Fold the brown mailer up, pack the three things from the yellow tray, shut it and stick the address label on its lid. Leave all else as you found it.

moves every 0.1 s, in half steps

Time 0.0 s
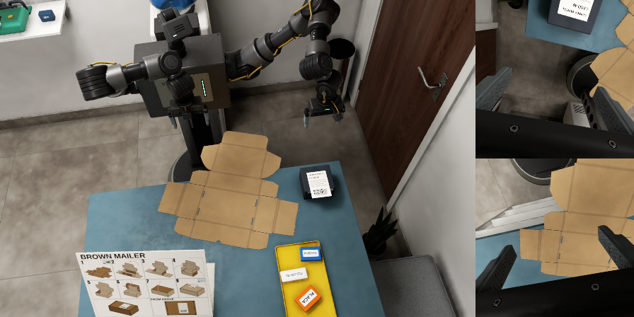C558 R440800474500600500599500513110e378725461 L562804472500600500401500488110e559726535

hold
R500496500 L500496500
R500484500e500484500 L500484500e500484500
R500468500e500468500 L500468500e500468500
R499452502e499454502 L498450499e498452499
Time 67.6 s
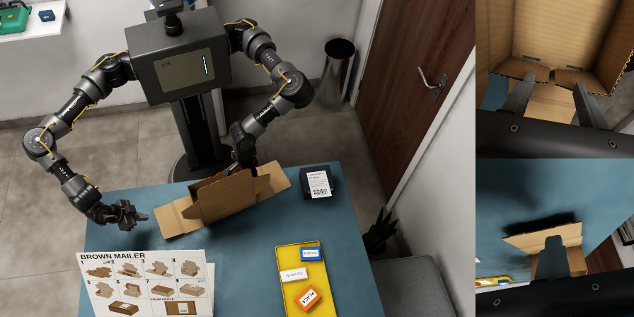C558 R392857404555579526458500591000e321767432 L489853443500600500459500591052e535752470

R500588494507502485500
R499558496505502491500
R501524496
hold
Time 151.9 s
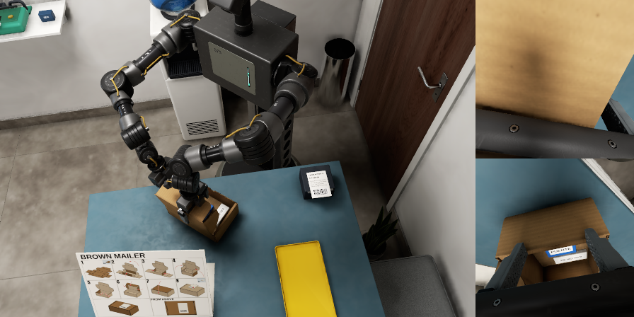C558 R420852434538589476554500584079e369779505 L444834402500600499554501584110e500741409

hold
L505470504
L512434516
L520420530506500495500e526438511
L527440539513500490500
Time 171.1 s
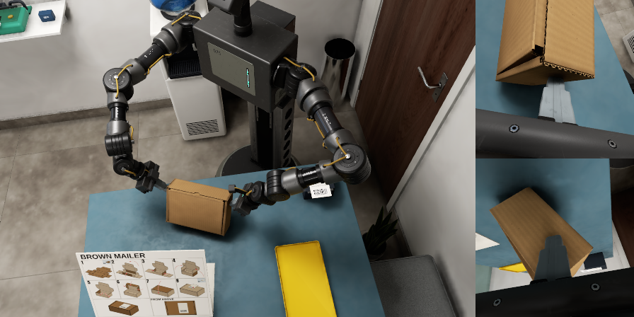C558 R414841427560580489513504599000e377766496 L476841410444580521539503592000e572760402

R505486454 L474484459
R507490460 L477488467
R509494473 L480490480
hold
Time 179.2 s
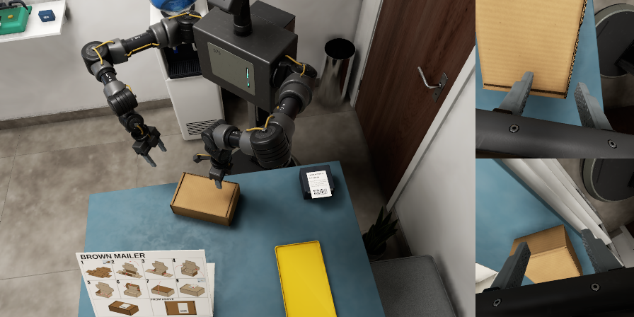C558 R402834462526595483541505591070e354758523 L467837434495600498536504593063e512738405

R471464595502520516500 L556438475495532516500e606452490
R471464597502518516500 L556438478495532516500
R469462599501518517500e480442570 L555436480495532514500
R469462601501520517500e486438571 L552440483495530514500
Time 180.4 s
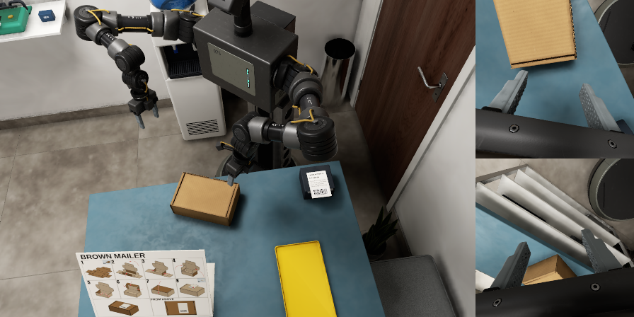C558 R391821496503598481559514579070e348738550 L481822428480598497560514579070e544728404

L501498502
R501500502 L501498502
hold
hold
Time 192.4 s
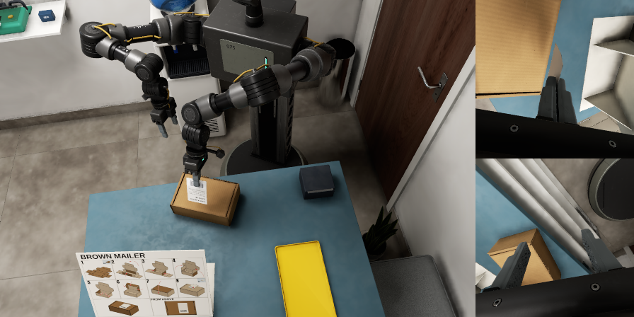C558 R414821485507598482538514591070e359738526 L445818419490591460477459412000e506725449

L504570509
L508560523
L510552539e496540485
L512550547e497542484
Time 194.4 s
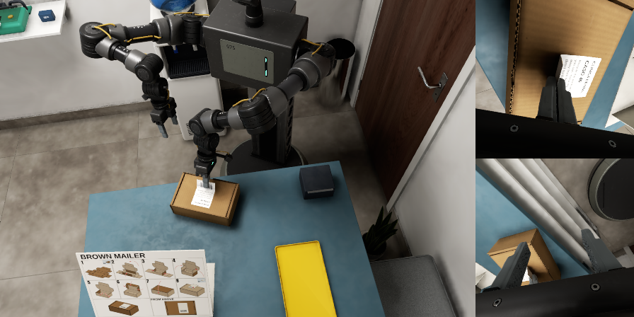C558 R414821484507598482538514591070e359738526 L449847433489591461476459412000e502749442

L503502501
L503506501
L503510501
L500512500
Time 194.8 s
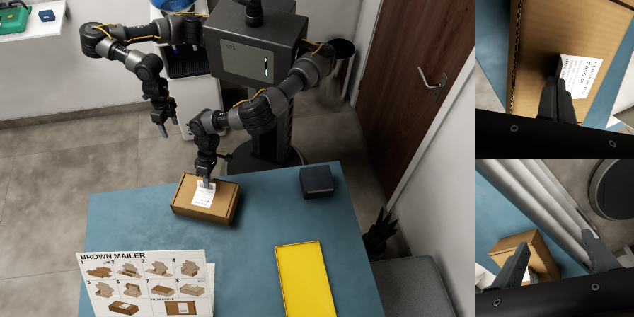C558 R414821484507598482538514591070e359738526 L449848433489591461476459412000e502749442

L500508500
L500500500
hold
hold
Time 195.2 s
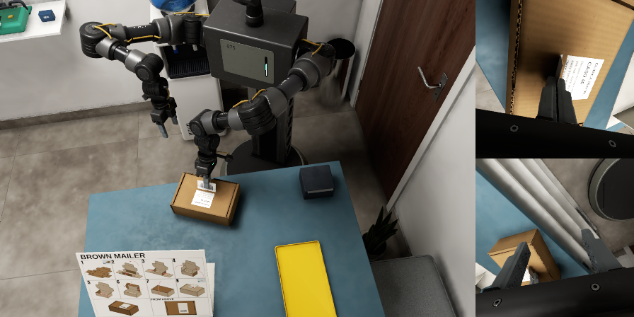C558 R414821485507598482538514591070e359738526 L449849433489591460476459412000e502750442

hold
hold
hold
L500500500500500500516
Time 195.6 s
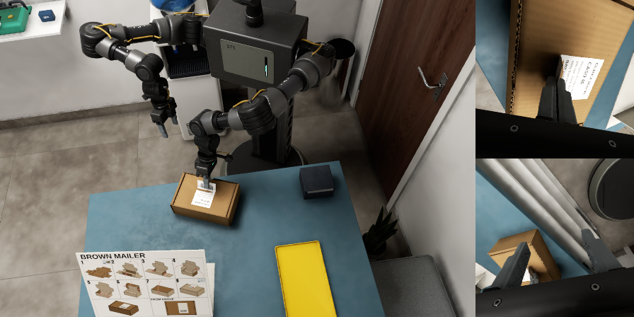C558 R414821485507598482538514591070e359738526 L449849433489591461476459412000e502750442

hold
hold
hold
hold
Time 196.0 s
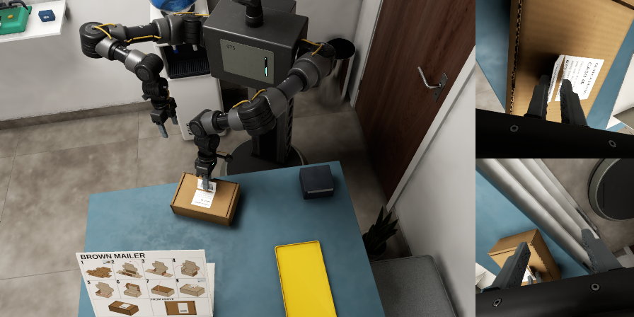C558 R414821484507598482538514591070e359738526 L449849433490591461476459412016e502750442

L502498510
L506494519
L507492525
L507492527
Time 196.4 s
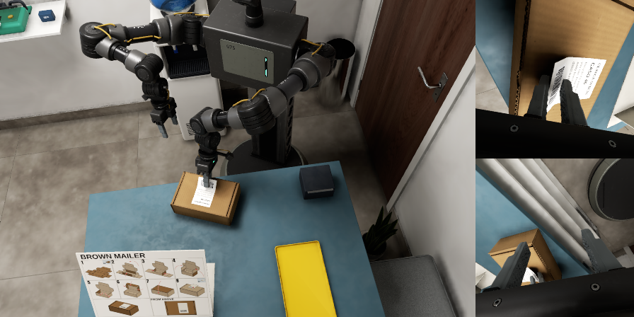C558 R414821484507598482538514591070e359738526 L450848436489591461476459412016e502749443

L508494529500498500500
L507494527
L506496519
hold
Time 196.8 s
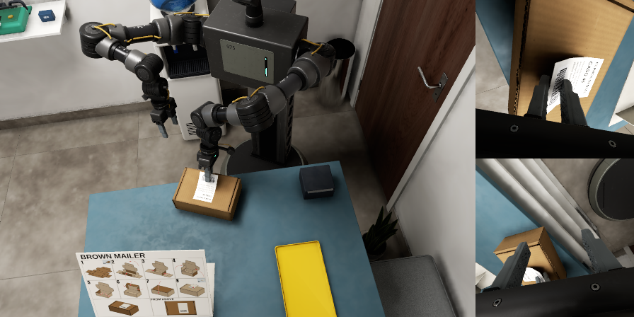C558 R414821484507598482538514591070e359738526 L451847441490591460477459412016e501748444

hold
hold
L500488500500500500540
L499476498500500500540
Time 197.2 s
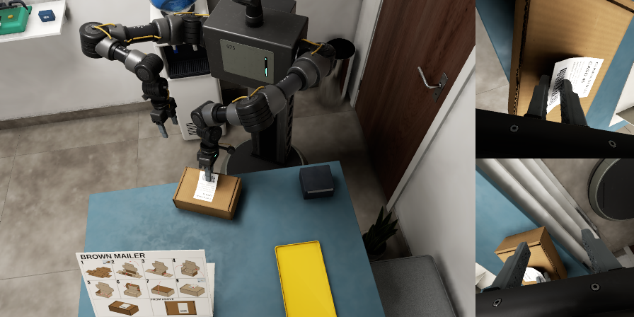C558 R414821484507598482538514591070e359738526 L452847441490591460477459412016e501747444

L499464498500500500540
L500462500500500500540
L503472501500500500527
hold
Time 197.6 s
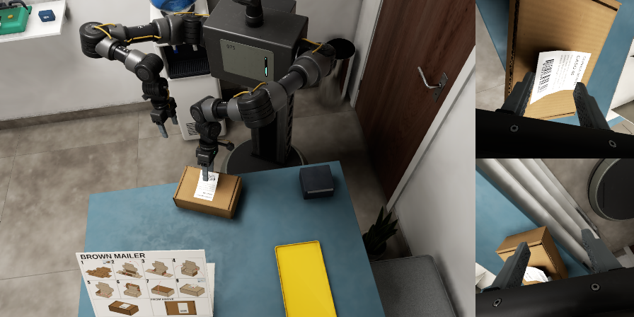C558 R414821485507598482538514591070e359738526 L451840441490591460477459412053e502743444

hold
hold
hold
hold
L497508493515500496460
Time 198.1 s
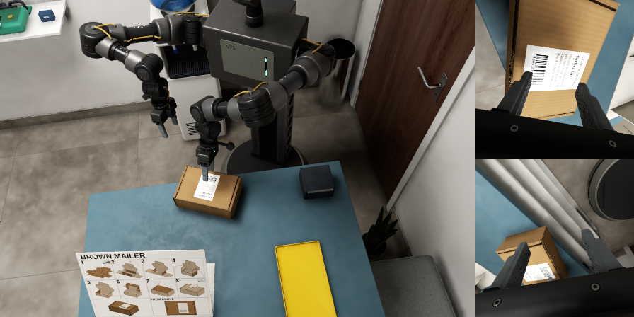C558 R414821484507598482538514591070e359738526 L452840441490591460477459412058e502742444

L494518485529500492460
L494522476539500490460
L494522476539500490465
L493520479537500491500
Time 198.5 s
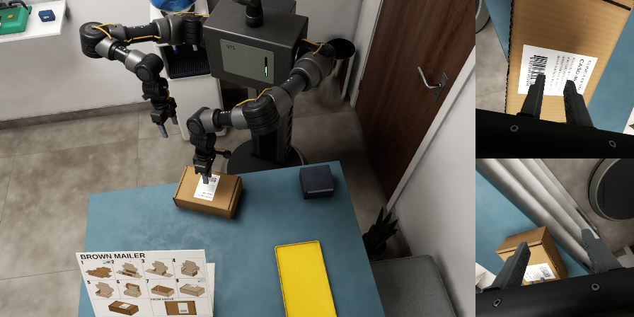C558 R414821484507598482538514591070e359738526 L450843438496598482475481405019e506747440

L494520485534500492500
L496526491522500495500
L498532496510500498500
L500536500
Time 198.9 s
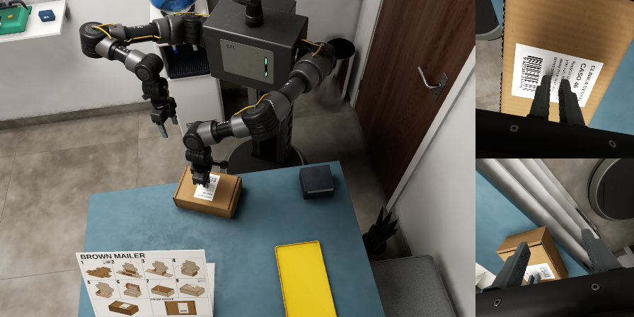C558 R414821485507598482538514591070e359738526 L449848436500600498475498403012e505753439

L502534499
L502522499
hold
L502512499
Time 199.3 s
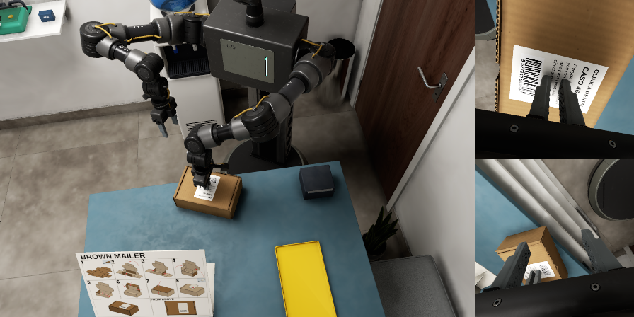C558 R414821485507598482538514591070e359738526 L449851436499600497475497403013e505755439

hold
hold
hold
L502490499
L502470499
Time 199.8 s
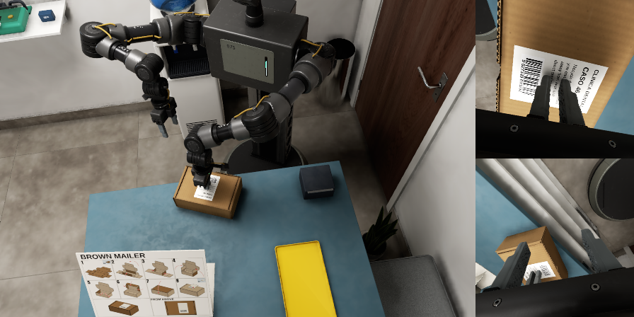C558 R414821485507598482538514591070e359738526 L450851436500600498475498403012e505755439

L499468498
L501480502500500500540
L502496504500500500540
L500498500500500500540
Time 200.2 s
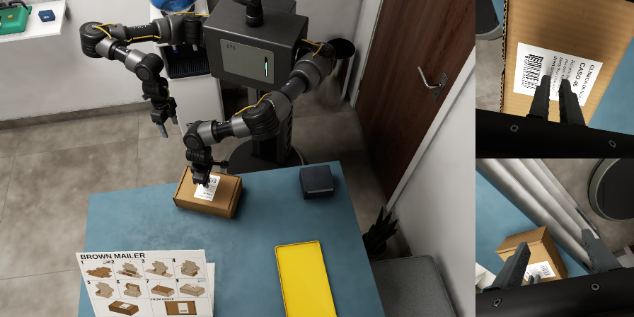C558 R414821485507598482538514591070e359738526 L450847436500600498475498403013e506752439

L499500498500500500540
L499500498500500500540
L501500502500500500528
hold
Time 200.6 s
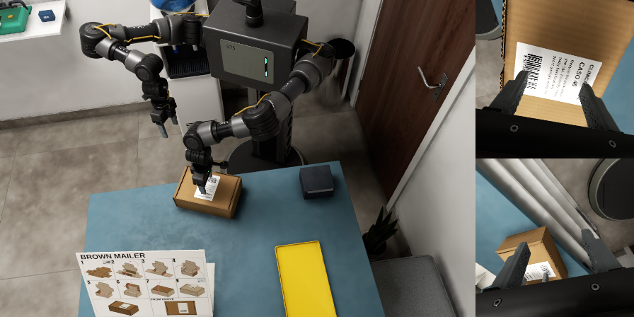C558 R414821484507598482538514591070e359738526 L449847436500600498475498403070e506752439

hold
hold
hold
L499502498
L500510500
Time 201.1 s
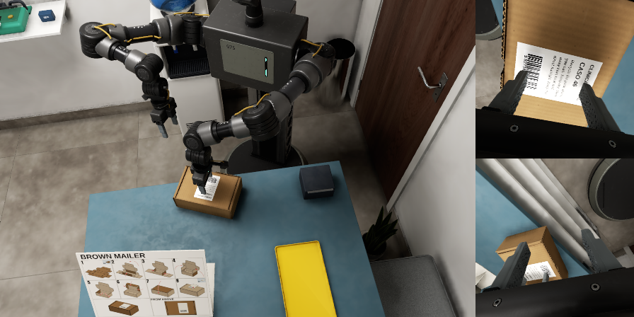C558 R414821484507598482538514591070e359738526 L449847435500600498475498403070e506752439

L500522500
L502530499
L502530499
L500518500
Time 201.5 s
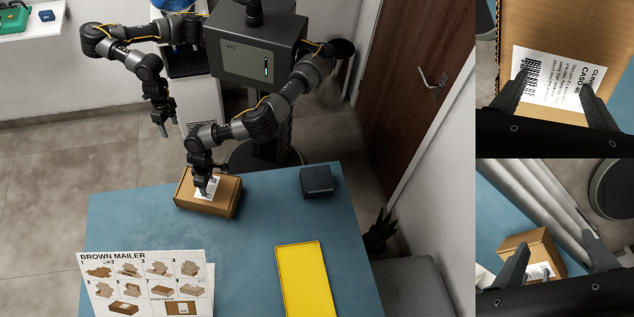C558 R414821485507598482538514591070e359738526 L450851435500600497475497403070e505755439

hold
hold
hold
L501488502
L501466506
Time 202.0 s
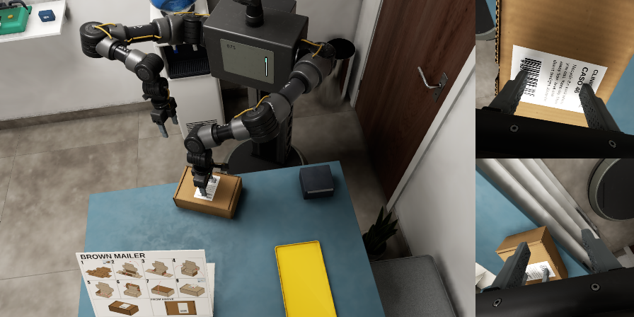C558 R414821485507598482538514591070e359738526 L450851436500600497475497403070e505755439

L506464534498500501500
L514480572496500502500
L518494597494500502500
L517498600492500501500
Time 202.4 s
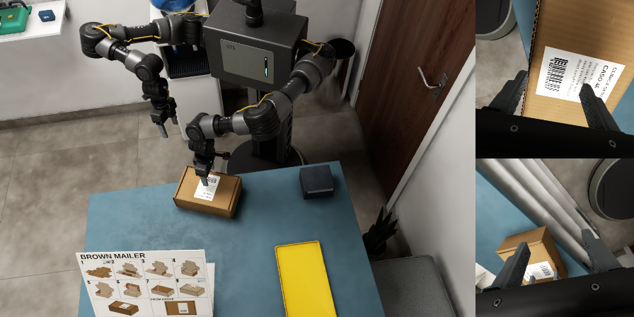C558 R414821485507598482538514591070e359738526 L452847447498600495475495403070e507751439

L516500598494500501500e477490518
L515504596494500501500
L513518577496500502500
L511538556496500502500
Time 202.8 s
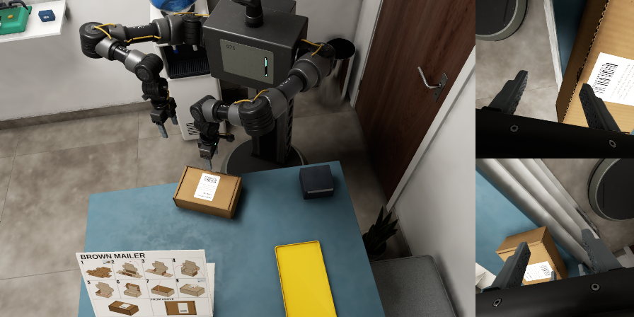C558 R414821485507598482538514591070e359738526 L454848465497599490475490404070e502750443

L507560527
L501572508
L497554488
L495526478
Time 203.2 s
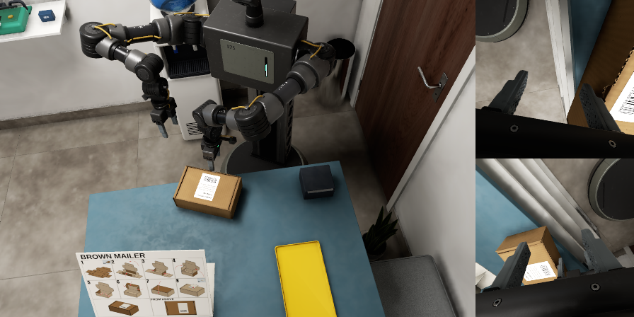C558 R414821484507598482538514591070e359738526 L455859467497599490475489404070e499760444

L491504469
L492500466
L492500460
L491500458
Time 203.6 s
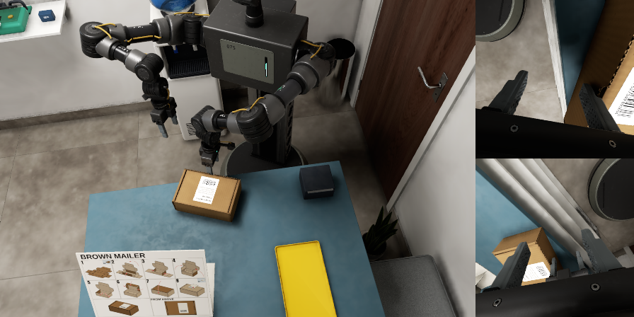C558 R414821485507598482538514591070e359738526 L453860461497599490475489404070e500760442

L489500459
L490498467
L499488492
L507470521
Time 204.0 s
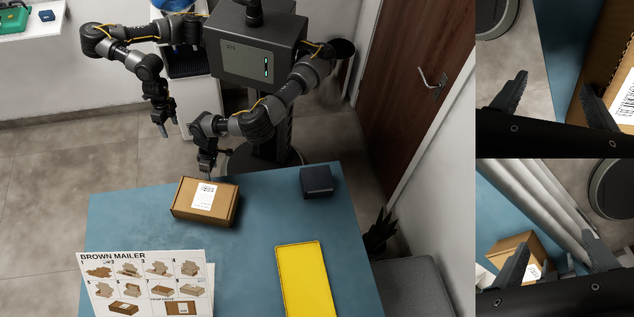C558 R414821484507598482538514591070e359738526 L452860455497599490475490404070e502759441

L508436534
L507404527
L504384520
L505380517e514404513
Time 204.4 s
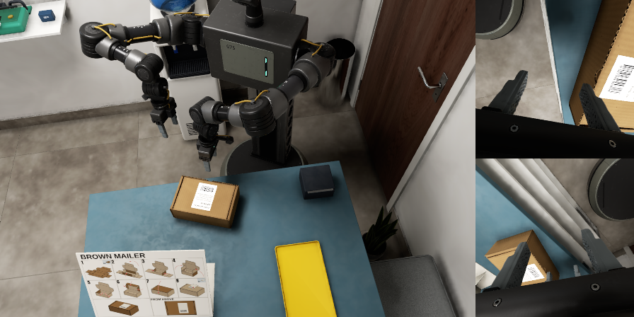C558 R414821485507598482538514591070e359738526 L453844460497599489475489404070e503748442

L505380517e514388527
L505388517e517394530
L504426514e511432521
hold
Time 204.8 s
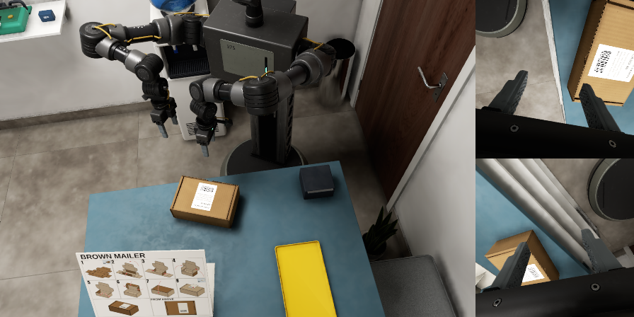C558 R414821485507598482538514591070e359738526 L454823464497599489475489404070e506729446

hold
hold
hold
hold
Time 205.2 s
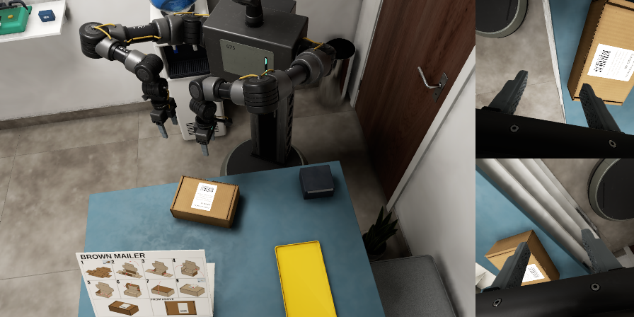C558 R414822484507598482538514591070e359738526 L454823463497599490475489404070e506729447

L501498502
hold
hold
hold
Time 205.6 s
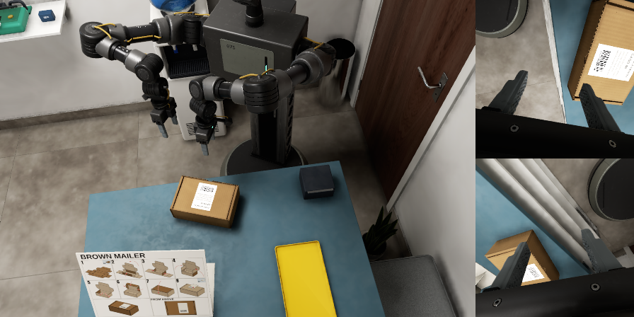C558 R414821485507598482538514591070e359738526 L454822464497599490475489404070e506729447

hold
hold
hold
hold
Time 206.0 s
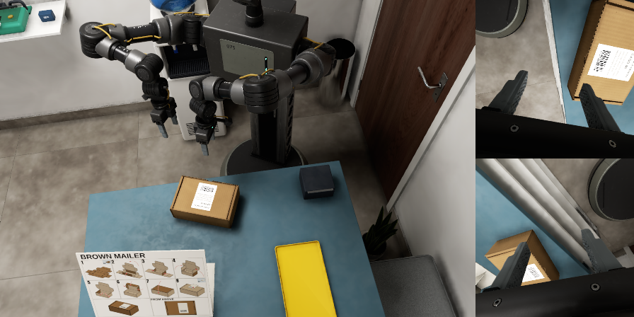C558 R414821485507598482538514591070e359738526 L454822464497599490475489404070e506729447

hold
hold
hold
hold
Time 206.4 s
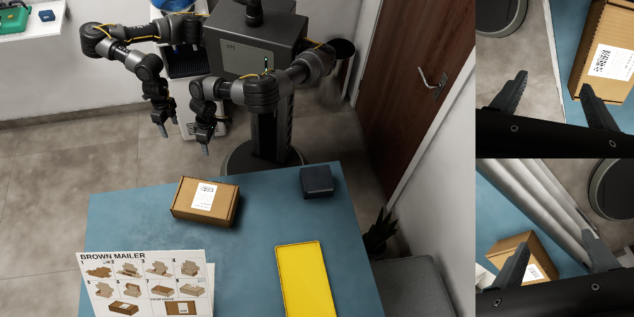C558 R414821484507598482538514591070e359738526 L454823464497599490475489404070e506729447

done
